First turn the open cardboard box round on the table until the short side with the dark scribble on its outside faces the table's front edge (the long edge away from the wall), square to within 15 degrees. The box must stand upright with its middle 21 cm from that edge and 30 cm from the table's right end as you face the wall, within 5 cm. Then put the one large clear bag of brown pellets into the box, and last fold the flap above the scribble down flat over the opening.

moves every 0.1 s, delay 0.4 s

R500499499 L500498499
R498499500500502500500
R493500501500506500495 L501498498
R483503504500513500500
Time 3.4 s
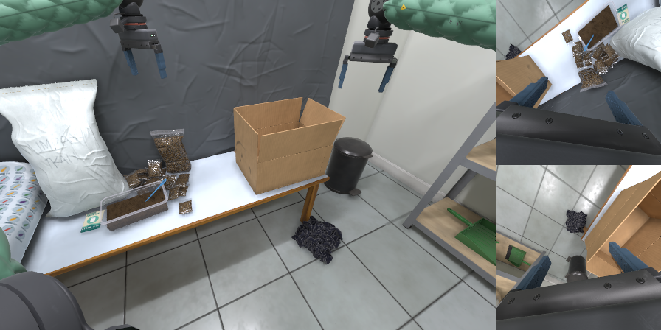C537 R592548418500600500407500536110e646512304 L418541431500600500407500536110e344512332

R472505507500521500496
R462507510500528500500
R456509512501532500496
R453510513501534500500
R455509513500534500496e462499525
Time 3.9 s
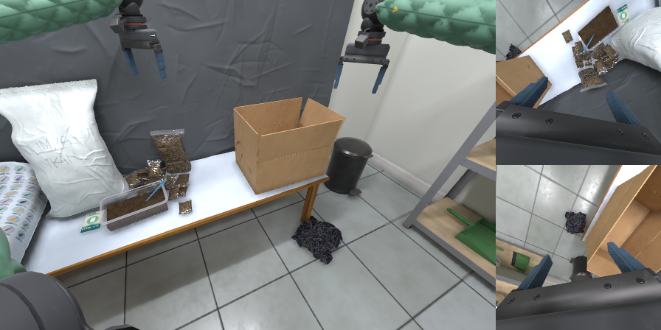C537 R585550420500600499415500553101e642512308 L418541431500600500407500536110e344512332

R453509513500535500500
R453509513501535500495
R454510513501535500500
R455510513501535500496
R454509513501534501500 L501498499
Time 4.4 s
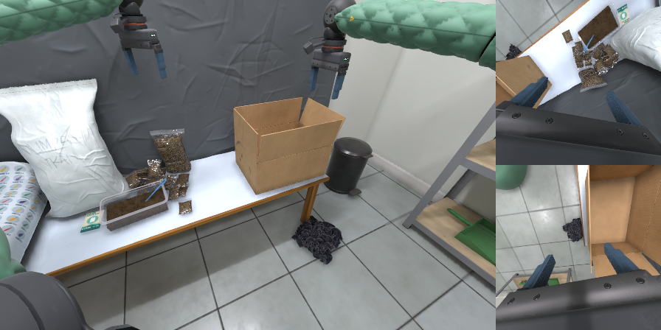C537 R561556428500600499462501593093e625510319 L418541431500600500407500536110e344512331

R453509513501535501496
R454509512500535500500e450505519
R454509512500535500495
R455509513501534500500
R457510513501534500496
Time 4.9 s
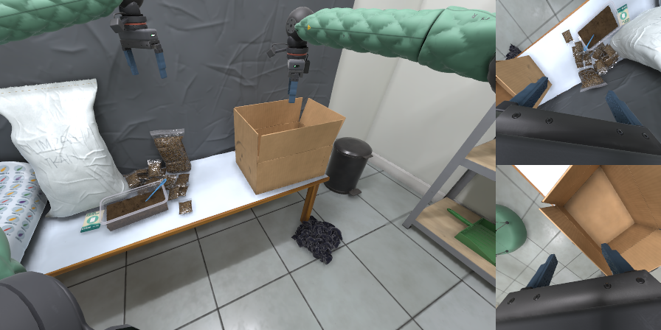C537 R536562436500600500526500597080e606511329 L419541431500600500407500536110e344512331

R458512511501535500500
R464514509501533500495
R469520508501527500500
R476527506501516500500
R484528504500507500500
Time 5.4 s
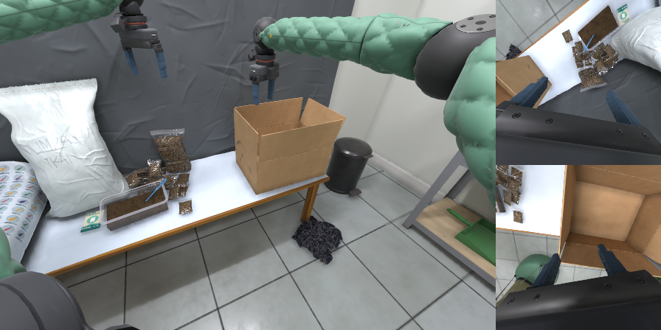C537 R512568443500600500579500561071e582512336 L419541431500600500407500536110e345512331

R492522502
R499512500
R500504498
hold
R500498498
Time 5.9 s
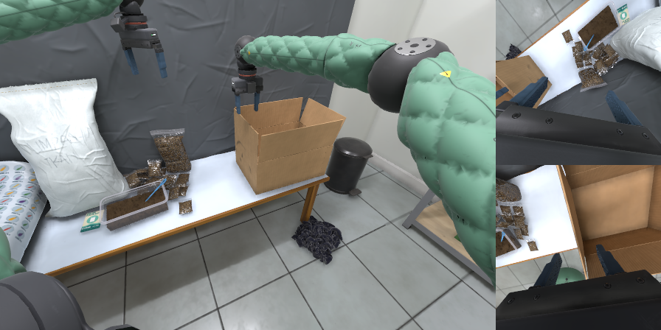C537 R501581447500600499593500537066e570520339 L419541431500600500407500536110e345512331

hold
hold
R501498498
R502497497
R502496497
hold
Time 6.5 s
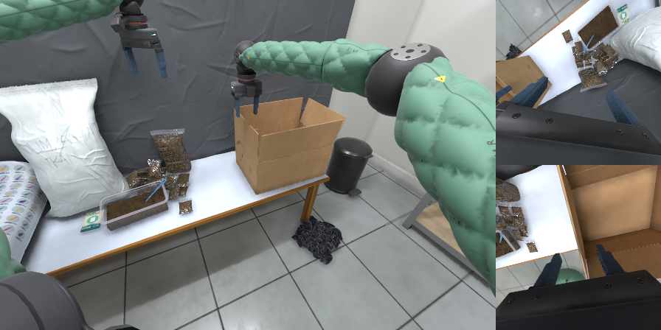C537 R501583447500600500593500537066e570521340 L419541431500600500407500536110e345512331

hold
hold
R501505499500500500494
R501514499501500500483
R500525499
R500532499500501500484
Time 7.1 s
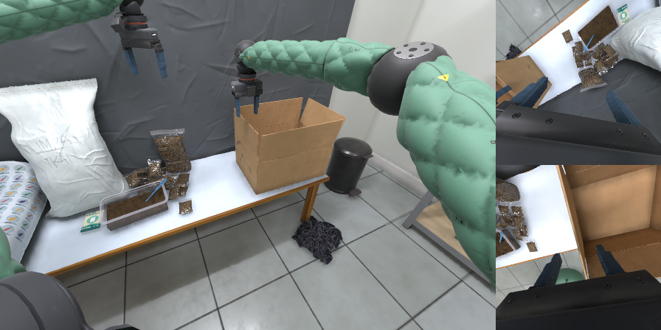C537 R501582446500600500593500537066e571520339 L419541431500600500407500536110e345512331

R500534499
R501530499500500500491
R501522499
R501515499
R500507498
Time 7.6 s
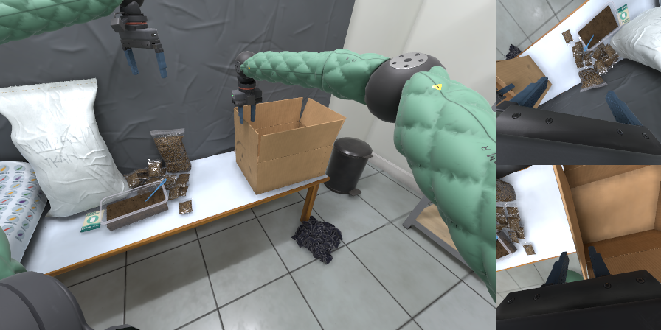C537 R501592446500600500593500537033e571525341 L419541431500600500407500536110e345512332

R500502498
hold
R501498499500500500476
hold
hold
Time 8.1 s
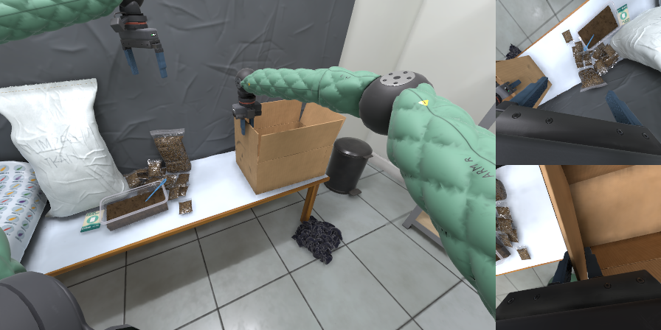C537 R501604446500600500593500537024e572532342 L419541431500600500407500536110e345512331

hold
hold
hold
R502498495501498500500e495503501
R503498489501495500500
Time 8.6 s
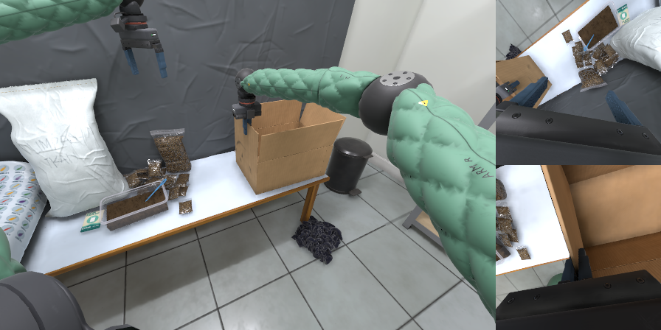C537 R501604447500600500593500537004e572532342 L419541431500600500407500536110e345512331

R507499481501490500500
R509499474500485500500
R513498470500482501500
R515499468500481501500
R517499469500481500500
R518499469501480500500
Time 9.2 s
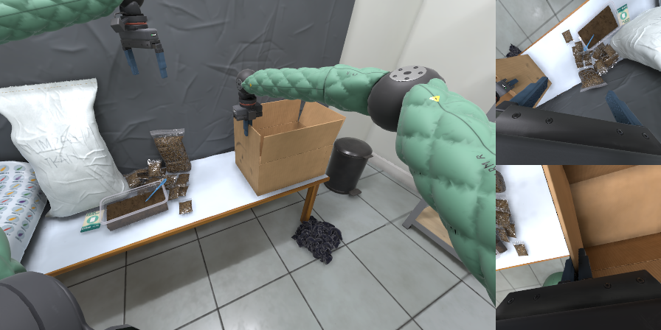C537 R503604441500600500589500546004e580528340 L419541431500600500407500536110e345512331

R521499471500481500500
R523499472500481501500
R523499474500481501500
R524499477500481500500
R524499481500481500500e523502491
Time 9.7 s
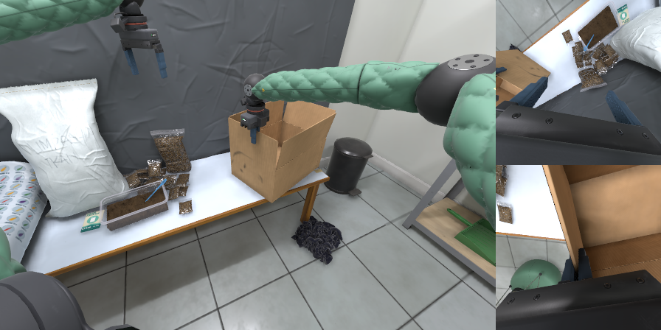C537 R510604427500600500570499572004e596524336 L419541431500600500407500536110e345512332

R525499484500481500500
R525499487500481500500
R524499491500482500500
R524499496500482500500
R523499500500482500500
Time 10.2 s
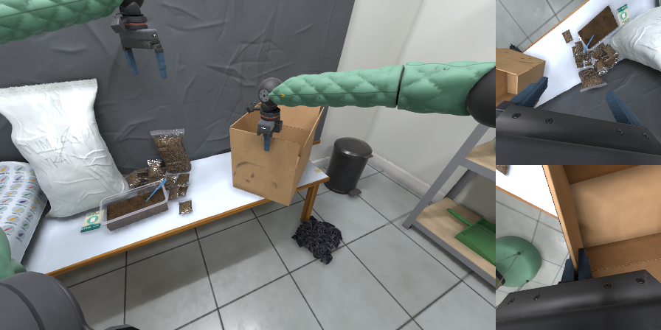C537 R523604413500600500537500593004e616522328 L419541431500600500407500536110e345512332

R521499505500482500500
R520499510500482500500
R519499515500482500500
R516499518500483500500
R514499521500483500500
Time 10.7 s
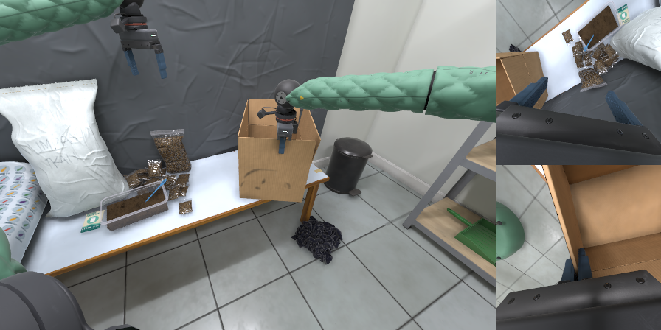C537 R535604411500600500502500600004e625525324 L419541431500600500407500536110e344512332

R512499522500484500500
R509499518501488500500
R505499511501494501500
R502499505501497501500
hold
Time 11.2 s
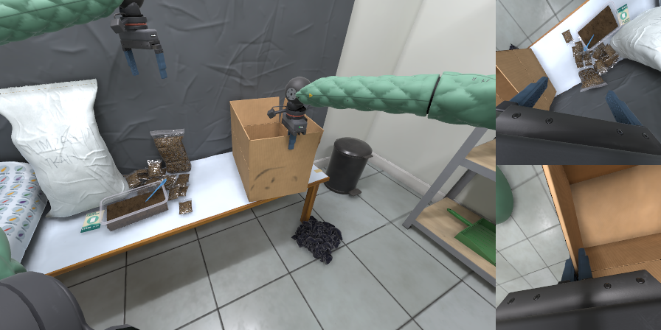C537 R544604421500600500469501595004e625529325 L419541431500600500407500536110e344512332

hold
R500499499
R500499499500499500525 L500499499500501500497
L499504502501504501500
R500497499 L497510506503508502487
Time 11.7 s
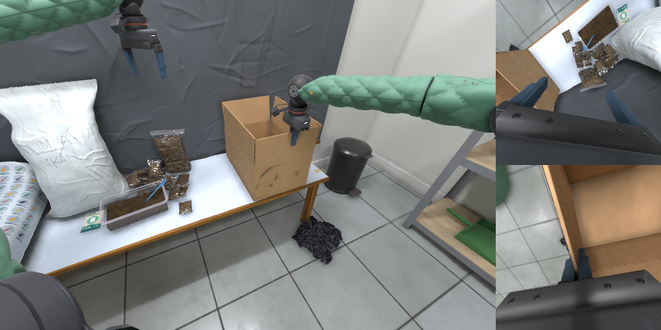C537 R546604425500600500461500592004e624530326 L418541431500600500407500536110e344512332

R500490499e493497503 L493522513505514504500
R500479499 L489532520507521505489e500520509
R500465499 L487538523508525506500
R501454497502500501489 L486542526508527507489
R501461486509501504500 L488540526509527507500
R501476474516501507479 L488541526509528507489e499514504
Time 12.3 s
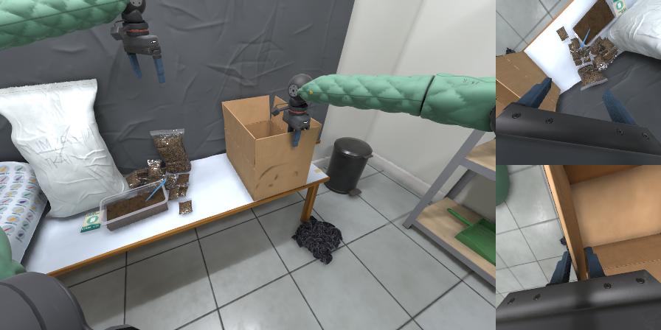C537 R546602425500600500460500592029e623527325 L416549436496600505414494550087e343517333

R500501470516501507500 L489540525509527507500e499512503
R500519473512501506495 L489541526509527507490
R499526482506500504500 L489543526508525506500
R500521490 L490545525507522505494
R500510496 L493543521505514503500e507507511
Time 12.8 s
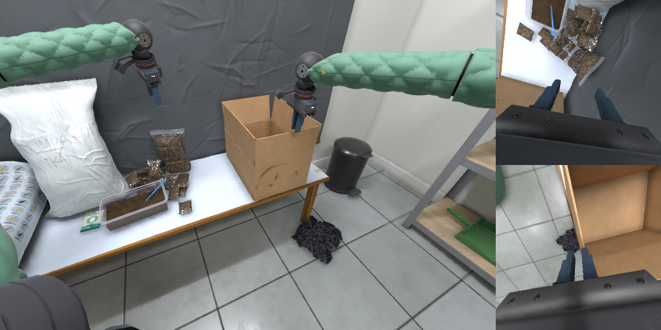C537 R546586418494599516461483591005e637520315 L409571450491597523451476584064e341526333

L495541518
R501498498 L498528513
L499518507e508510512
L499507503e505510508
L499502500501500500497
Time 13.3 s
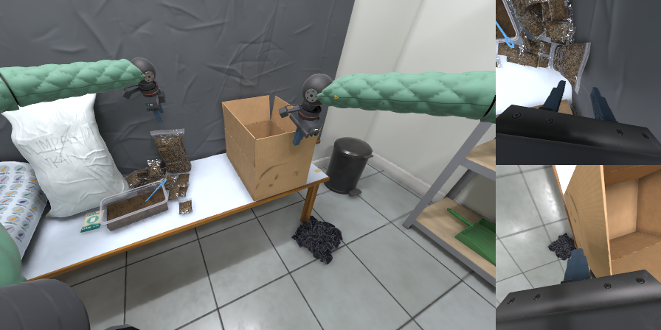C537 R546596412490597524463474589000e643524311 L404596463494593536486463592048e342532336

hold
hold
hold
hold
hold
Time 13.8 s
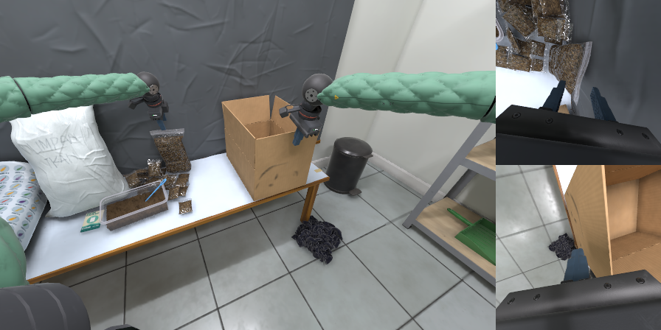C537 R546596411490597524463474589000e643524311 L403603467494593537486462592045e342535337

hold
R499498499 L501496498
hold
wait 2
L500504502e507505510
L499513505e508510512
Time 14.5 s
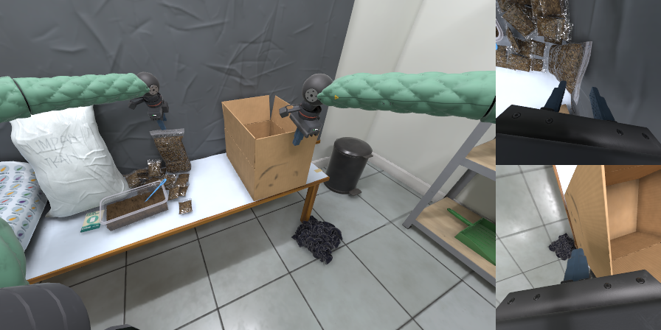C537 R546596412490597524463474589000e642524312 L404603466494593537486462591045e342535337

L498524508
L497530511
L497529511500499500500
L499525509500499500497
L500520508
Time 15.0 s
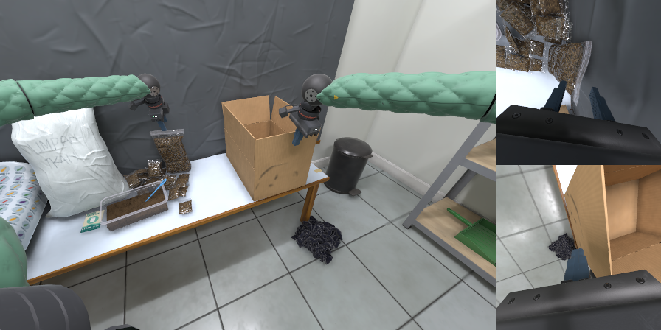C537 R546596412490597524463474589000e642525312 L403607468494593537486462592045e343538340

L499515505
R500499499 L499507502
L500501500
hold
L501499499500500500460
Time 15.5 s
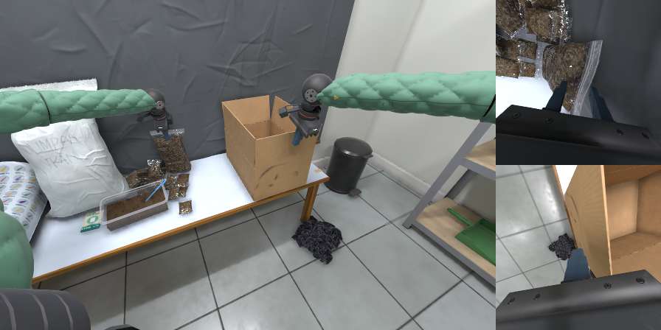C537 R546596411490597524463474589000e642524312 L402622474494593537485463592042e347541344

L501499499500500500460
L500499499500500500462
hold
hold
hold
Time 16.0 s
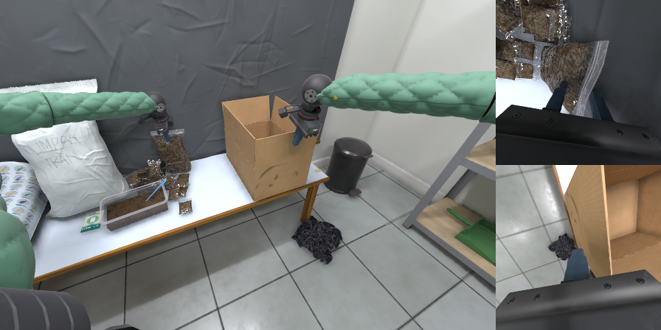C537 R546596412490597524463474589000e642525312 L402623475494593537485463592028e348541345

R501498499
hold
hold
hold
L504493499e508496508
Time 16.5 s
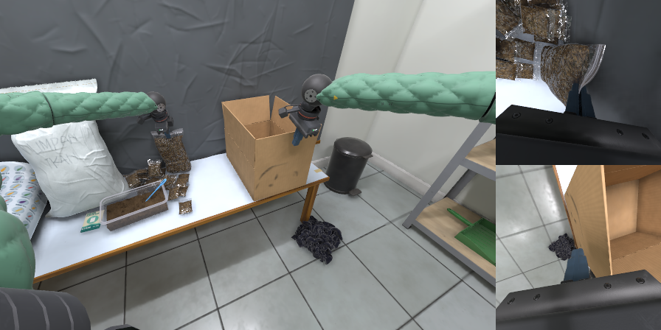C537 R546596412490597524463474589000e642524312 L402623474494593537485463592002e348541345

L508486500
L512477501
L516471500
L519465501500499499500
L521463501499497499500
L526457502497495498500e521484518
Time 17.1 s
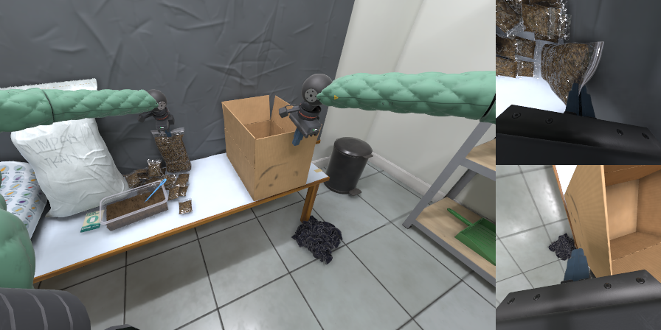C537 R546596411490597524463474589000e643524311 L404620474494593536485463592002e349539345

L531453503496494497500e526480521
L530455503495493498500e528481521
L528460502496493498500e527484520
L520470501497495498500
L511480500498497499500
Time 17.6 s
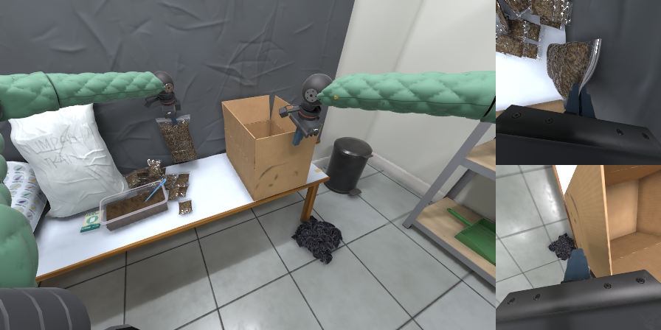C537 R546596411490597524463474589000e643524311 L417601476494594533478467592002e355532350

L505489500
hold
hold
hold
hold
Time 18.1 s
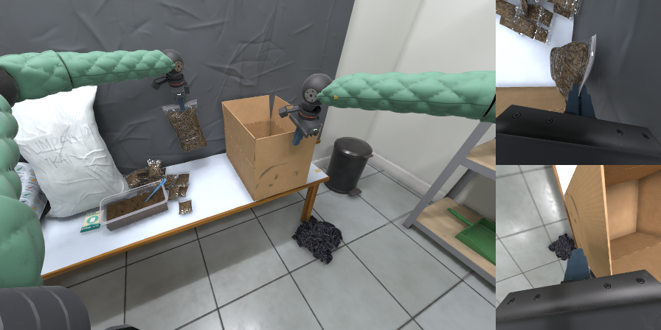C537 R546596411490597524463474589000e642524311 L426589477494596527470472591002e362526355

hold
hold
hold
hold
hold
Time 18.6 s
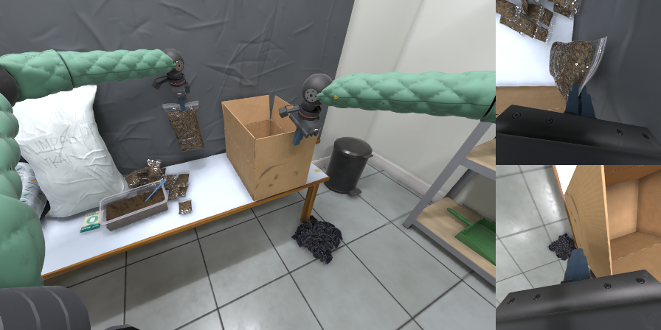C537 R546596411490597524463474589000e642524311 L426589477494596527470472591002e362526355

hold
L502489496
L506481494499500500500
L513469491499499499500
L519459488499498499500e512487506
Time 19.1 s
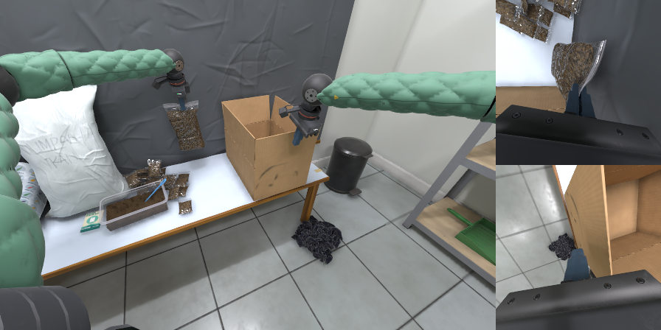C537 R546596411490597524463474589000e642524311 L426589477494596527470472591002e362526355

L522451486498498499500e514483506
L523447486498498499500e516481507
L523447486497498499500e517481506
L523447485e519481508
L524447485498498499500e520481508
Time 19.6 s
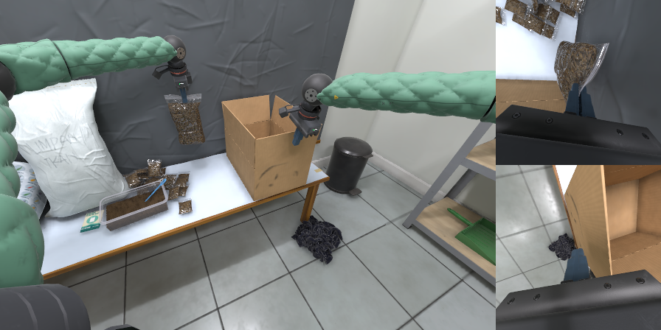C537 R546596411490597524463474589000e642524311 L433573473495597525468475591002e364520354

L525448486497498499500e522480508
L530450488497498499500e528480511
L536456490497498499500e532481513
L542463494498498499500e537482516
L548470498e541484517
